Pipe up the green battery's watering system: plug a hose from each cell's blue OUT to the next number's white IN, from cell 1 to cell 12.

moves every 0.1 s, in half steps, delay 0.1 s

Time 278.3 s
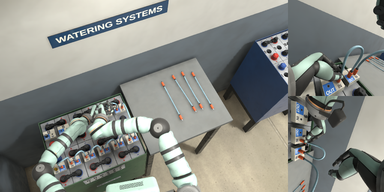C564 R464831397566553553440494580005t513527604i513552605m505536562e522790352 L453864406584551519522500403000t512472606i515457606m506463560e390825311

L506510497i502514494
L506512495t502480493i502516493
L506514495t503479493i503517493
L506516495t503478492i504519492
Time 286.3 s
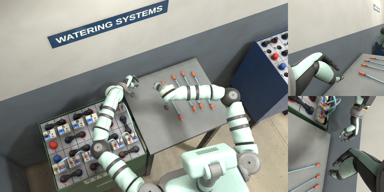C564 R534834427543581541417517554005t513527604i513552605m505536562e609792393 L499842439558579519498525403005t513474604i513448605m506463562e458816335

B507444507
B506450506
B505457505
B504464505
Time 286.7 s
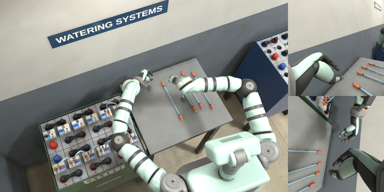C564 R554833437542581542416516552005t513527604i513552605m505536562e629792405 L518842448557579521501525403005t513474604i513448605m506463562e480816344

B504472504
B503480502
L496498496 B501489501
hold
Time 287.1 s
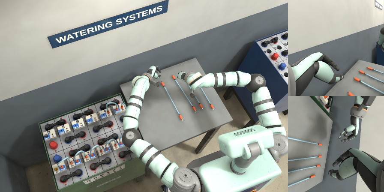C564 R564833442541581542416516551005t513527604i513552605m505536562e639792411 L528842453557579521502525403005t513474604i513448605m506463562e491816349

hold
hold
hold
hold
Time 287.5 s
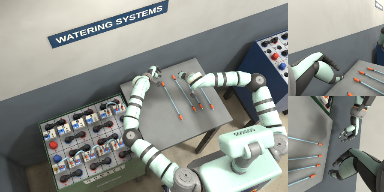C564 R564833442542580543416517551005t513527604i513552605m505536562e640792411 L528842453557579522502525403005t513474604i513448605m506463562e492816349

hold
hold
hold
R499498486492496501500 L508496495503506506500
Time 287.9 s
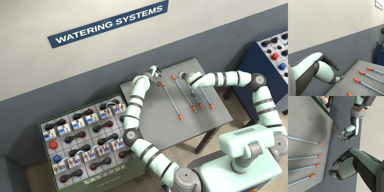C564 R564833443542580542416517551005t513527604i513552605m505536562e640792411 L529842454557579521502525403005t513474604i513448605m506463562e492816349

R496500474484490504500 L516498494507512513500
R493504469478486504500 L522502494510516521500
R493510465472484505500 L525506494510520525500
R493514465470482505500 L524508494510522525500
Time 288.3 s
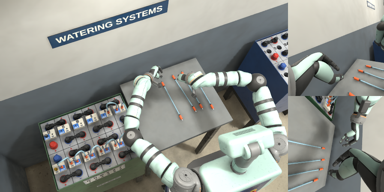C564 R563834438538585536412520543005t513527604i513552605m505536562e641793412 L531843453551583521492529405005t513474604i513448605m506463562e492817349

R493518467471482507500 L521510492510522525500
R493522471469482507500 L519514492512522525500
R495524472468482505500 L520516494512522525500
R495526472470482505500 L518518494510522525500
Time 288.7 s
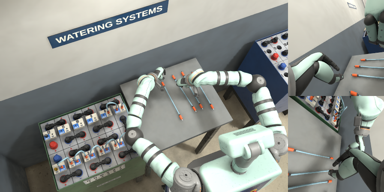C564 R561839430530593520406524526005t513527604i513552605m505536562e643798413 L534846452538590521470533411005t513474604i513448605m506463562e494818351

R496528474470482505500 L515518492510522525500
R496530476470482505500 L515520492510522525500
R496532478471482507500 L518522494510522525500
R496534478471482507500 L516522494510522525500
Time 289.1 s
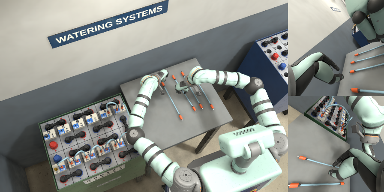C564 R559846424525597502403525506005t513527604i513552605m505536562e643806413 L537851451524594523449533420005t513474604i513448605m506463562e496820352

R496534478470482505500 L514522495510522525500
R496536478470482505500 L514524495508524525500
R496538480470482505500 L511528493509522527500
R496540482470482505500 L509530493511522527500
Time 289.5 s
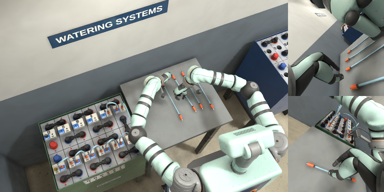C564 R557854419522596483403520488005t513527604i513552605m505536562e640815413 L540857451510596528430526433005t513474604i513448605m506463562e498823354

R498542482471482507500 L510530495510522525500
R498544484471482507500 L508532495510522525500
R499544486472484505500 L506534495510522525500
R501542488476486504500 L504534496508518521500
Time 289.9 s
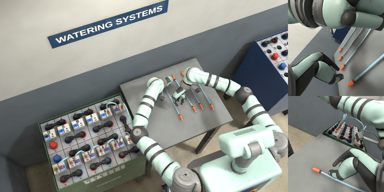C564 R556864415521591464405511470005t513527604i513552605m505536562e635825410 L541865450496594535416516448005t513474604i513448605m506463562e500826355

R501538490482488504500 L500532496506512518500
R503532492488492501500 L500528498503508512500e511508505
R503524494494496501500 L500522498503504508500
R504514496498498500500 L500512498502502504500
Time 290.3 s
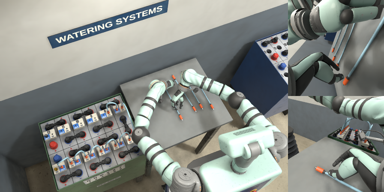C564 R556873413523585453408503461005t513527604i513552605m505536562e628831405 L540872450488591540409506458005t513474604i513448605m506463562e502828356

R504506498 L500504498500502502500
R504500498500500500500
hold
hold
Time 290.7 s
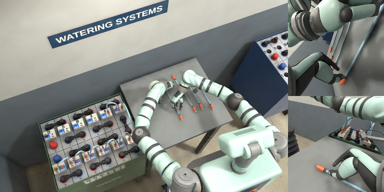C564 R556876413524584452408503460005t513527604i513552605m505536562e626832405 L540875450486590541409504460005t513474604i513448605m506463562e502829356

hold
hold
L500496498
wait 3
R508512481 L493514511
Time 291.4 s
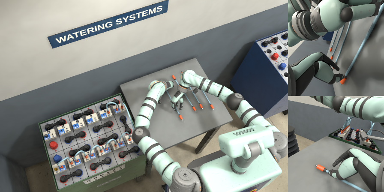C564 R557876413524584452408503460005t513527604i513552605m505536562e627832405 L540875451486590541409504460005t513474604i513448605m506463562e502829356

R513526467500502500500 L486530521502502502500
R512526475498502500500 L493530515
R507520489 L500522504
R504514496 L500516500
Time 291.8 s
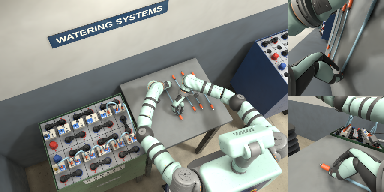C564 R558882409523584451408503461005t513527604i513552605m505536562e631837405 L538881454486590542408504460005t513474604i513448605m506463562e507833358

R502508496 L502510498
R502504498
hold
Ri499500500 L500502500
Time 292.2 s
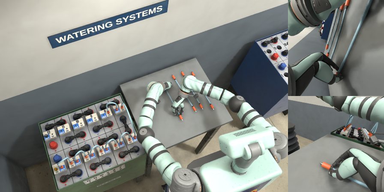C564 R558883409523584451408502461005t513527604i514551605m505536562e630838404 L538882454486590542408504460005t511473604i513448605m506463562e508834358

hold
Rt499500500 Lt502498500i500503500
Lt502496500i501505500
Ri499501500 L500504500
Lt502496500i501506500
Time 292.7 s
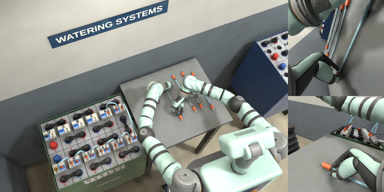C564 R558883408523584451408502461005t513527604i513551605m505536562e630838404 L538882454486590542408504460002t511472604i513450606m506463562e508834358

Lt501496500i501507499
Lt501498499i501505498
Lt502489497i502513495m500500498
Rt499500501 Lt503482494i504520492m500500497
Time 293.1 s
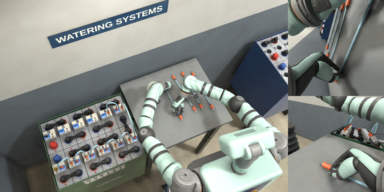C564 R558883408523584451408502461005t513527604i513552605m505537562e630838404 L538882454486590542408505460000t512470605i513451606m506463562e508834358

Lt503481493i504523491
L498500498m500500497
Ri499500501 L498496498t503481492i504522490m500500497
Rt498499500 L498490498i504522490
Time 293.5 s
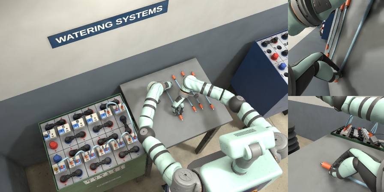C564 R558883409523584451408502461004t513528605i513552605m505537562e630837404 L538882454486590542408505460000t512469605i513453606m506463559e508834358

L500484498m500500497
Ri499502500 L500482498t502485495i503517494
Rt498499499 L502486498t501490497i501512496m500500497
hold
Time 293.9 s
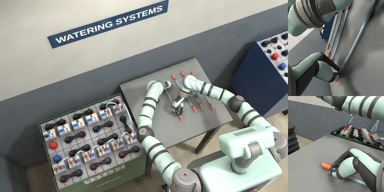C564 R558883409523584451408502461004t513527605i513550605m505537562e630838404 L537880454486590542408504460000t515470605i521454607m506463556e507832358

Ri499503500 Li494511496m500500498
Rt498499500 L502496498m500499498
hold
R502502498
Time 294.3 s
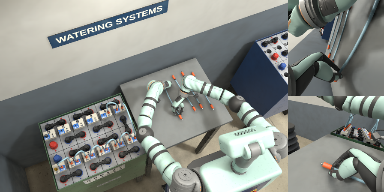C564 R558883409523584451408502461004t513527604i513551605m505537562e630838404 L538879454486590542408504460000t511470605i513453606m506463553e507832358

R500502498t500503499i500498499
R498502500t500509498i501492498m500500497
R498502500t501515495i502487495
Rt501518493i503484493
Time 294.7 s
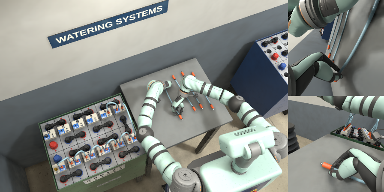C564 R558883409523584451408502461001t514529604i513549604m505537562e630837404 L538879454486590542408504460000t511470605i513453606m506462552e507832358

Rt500514495i502488495m501500497
Rt500511497i502491497
Rt500511496m500500497
Rt500515495i502486495m500500497
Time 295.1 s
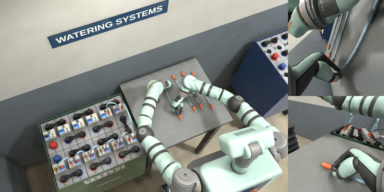C564 R558883409523584451408502461000t514530603i514547604m506537558e629837404 L538879454486590542408504460000t511470605i513453606m506462552e507832358

Rt500516494i502485494
Rm500500498
R502502498t501517493i503485493m500500498
Rm500500498
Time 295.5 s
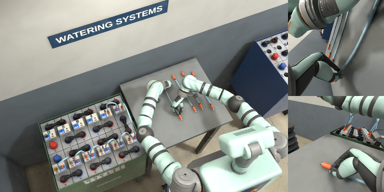C564 R557883409523584451408502461000t514530604i514547604m506537555e629837404 L538879454486590542408504460000t511470605i513453606m506462552e507832358

Rm500501498
hold
R504500496
R504496496
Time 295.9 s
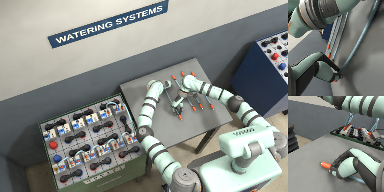C564 R557883409523584451408503461000t515530604i516547604m505538553e629837404 L538879454486590542408504460000t511470605i513453606m506462552e507832358

R504494496
R504488498t499514495i500487495
R502486498t499509497i499493497
R502490496t498507498i499494498
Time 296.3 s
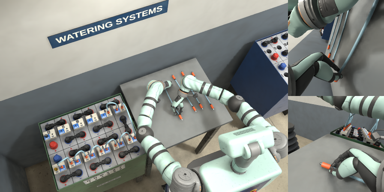C564 R558882409523584451408503461000t515530604i516547604m505538553e630837404 L538879454486590542408504460000t511470605i513453606m506462552e507832358

hold
hold
hold
R502486496t500513495i502488495m500500501 L502486496t503482494i503518493m500500501
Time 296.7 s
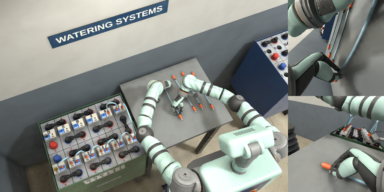C564 R558881409523584451408503461000t514530604i514548605m505538553e630837404 L538879454486590542408504460000t511470605i513453606m506462552e507832358

R501472494504500500500t501520492i503481492 L499472494498500498500t504475490i505525488
R501456490508500499500t501521491i503481491 L497456490496500496500i505526487
R501442486512500499500 L495442486491498493500t504474489
R496424476522496496500t502526488i504477488m500500499e508450519 L484424477487494487500
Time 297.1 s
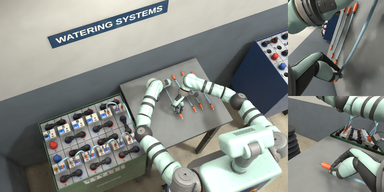C564 R557875408524586455408505461000t515530604i515547605m505538553e632835406 L537873453488591540408505460000t511470605i514453606m506462553e505829358

R489412471529492493500t502530484i504473484e496430518 L473408468482490484500t505472487i506529485m500500499
R485410465531490491500t503534481i506469480 L464406461480488482500t506468484i507533481
R483414466533492491500t505537477i508466476 L462412459482486480500t506469485i507532482e466452481
R479420466533494491500t506540473i509463472 L462418457482484478500t504475489i505526487
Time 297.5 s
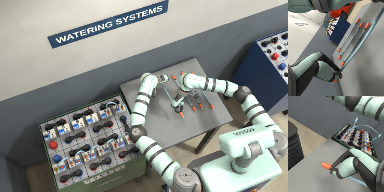C564 R554854401531593480412521458000t514531604i514547605m506538553e632817410 L530852445499597525414512450000t511469605i513453606m506462552e496817353

R477428466535494491500t506542470i509462469 L460422456482484478500
R475432466535494493500t505540473i509463472 L458428456482484478500t505471486i506531483
R475436468536496495500t504534480i507467479m500500499 L456434456482482478500i506530484
R473442470536498495500t503528486i506473485m500501498 L454438456484480477500t504475489i505527487
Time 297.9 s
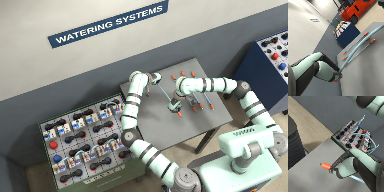C564 R549842396537593503415535462000t514531604i514547605m506538553e625804408 L522838436511598514422518439000t511469605i514453606m506462552e490811348

R469446473536500495500t501522491i504479490 L454442456486480477500
R465452473536502497500m499500500 L452450456484480475500
R464460477536502499500m500499501 L450456459486480475500
R466472485530500499500 L455468468488482481500
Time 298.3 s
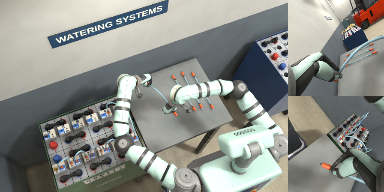C564 R540830391540586531416548476000t514531604i513547605m505538551e613787398 L509825426530595505439523424000t511469605i513453606m506462552e482806336

R473482493522500500500 L464480479491486487500
R488492499 L481490490
R498496500502500502500
L504496500500500500500
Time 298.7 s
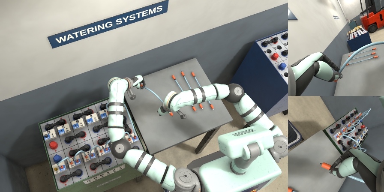C564 R536828390541582540416551481000t514531605i513547605m506538552e609785394 L504823423536593504445524420000t511469605i513453606m506462552e480805334

Rm500500501
hold
hold
B499504499
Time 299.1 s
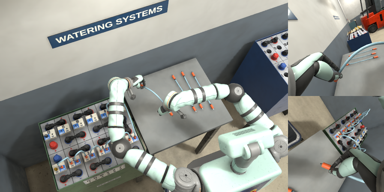C564 R536828390540583540416550481000t514531605i513547605m506538553e609785394 L504823423536593504445524420000t511469605i513453606m506462552e480805333

B499511499
B498518498
B496525497
B495532495
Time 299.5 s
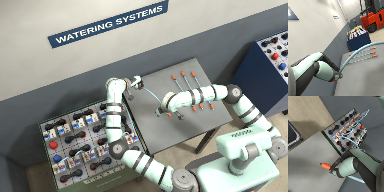C564 R532828388540583539416550481000t514531605i513547605m506538553e605785391 L500823421535593503445524420000t511469605i513453606m506462552e477805332

B495539495
B494545494
B493551494
R500498498 B493555493
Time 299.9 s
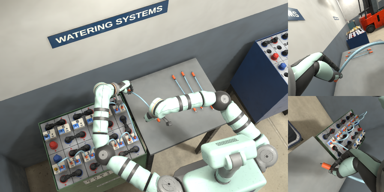C564 R515828379541583538415550482000t514531605i513547605m506538553e587785381 L483823413536593503443524421000t511469605i513453606m506462552e457805324

B492560492
B492563492
B491566492
B491568491
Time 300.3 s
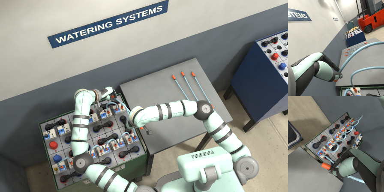C564 R495828370542583538415550484000t514531605i513547605m506538553e570785372 L464823404536593502442524422000t511469605i513453606m506462552e440805317

B491569491
B491570491
B491569491
B491568491
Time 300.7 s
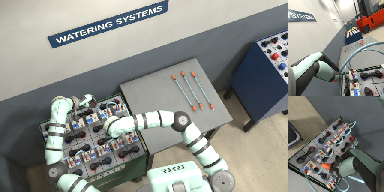C564 R469828358543583536415550487000t514531605i513547605m506538553e545785358 L439823393536593501440524424000t511469605i513453606m506462552e413805307

B491566492
B492563492
B492560493
B492555493
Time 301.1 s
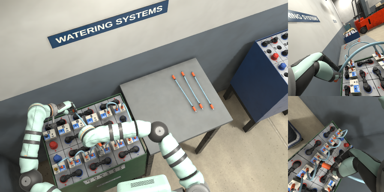C564 R442828347544582535414551489000t514531605i513547605m506538553e515785344 L413823383536593500438524426000t511469605i513453606m506462552e381805297

B493550493
B494545494
B495539495
Lt504475489 B496532496
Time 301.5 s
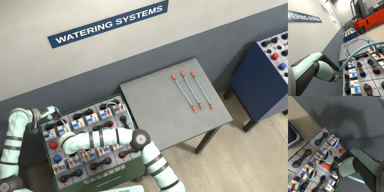C564 R427828341545582535414551491000t514531605i513547605m506538553e501785337 L399823378536593499436524427000t511469605i513453606m506462552e367805293

B497525497
B498517498
B498510499
hold
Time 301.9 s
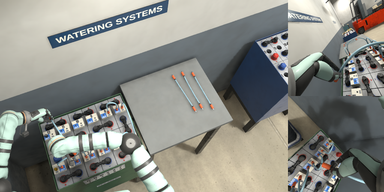C564 R418828338545582534414551491000t514531605i513547605m506538553e491785333 L390823375536593499436524427000t511469605i513453606m506462552e356805289

hold
hold
hold
hold
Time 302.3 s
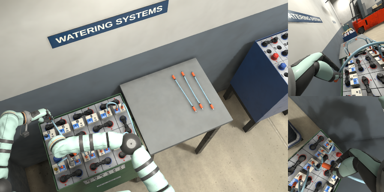C564 R418828338545583534414550491000t514531605i513547605m506538553e491785332 L391823375536593499436524427000t511469605i513453606m506462552e355805289

L500498496
hold
hold
R520498520506502499500 L520496516498496496500
